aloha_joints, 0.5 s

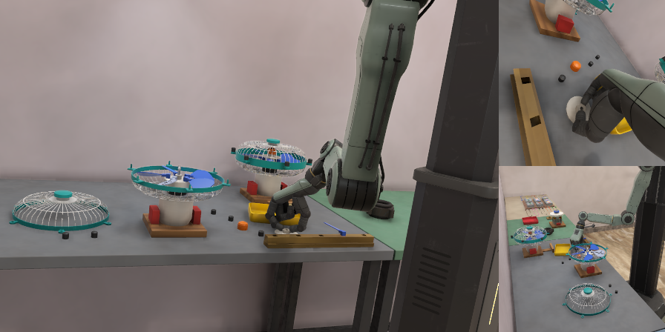R joints 53 8 88 29 -82 -63, 445 -311 4, -8 -1 -100, 98 18 -8, 8, tips 22 36 128, 24 72 131, 8 54 76, -14 51 67. Torso joints 721. Base. Camera -369 885 466, 62 -76 -20, -75 -65 12
[0.917, 0.147, 1.544, 0.501, -1.434, -1.103, 0.07, 0.022, 0.036, 0.128, 0.024, 0.072, 0.131, 0.008, 0.054, 0.076, -0.014, 0.051, 0.067, 0.721, 0.000, 0.000, 0.000]

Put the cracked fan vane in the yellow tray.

[0.917, 0.148, 1.579, 0.500, -1.464, -1.085, 0.20, 0.022, 0.025, 0.129, 0.023, 0.085, 0.131, 0.008, 0.052, 0.085, -0.014, 0.048, 0.075, 0.722, 0.000, 0.000, 0.000]
